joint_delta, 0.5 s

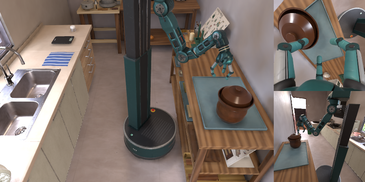R joints -5 24 118 -22 -100 -160, 520 -11 317, 8 -3 -100, -88 46 -9, 69, tips 0 -44 152, 37 21 152, -37 21 152. Torso joints 800. Base. Camera 711 -1179 1127, -44 61 -66, 82 57 -3

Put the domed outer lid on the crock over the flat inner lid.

done
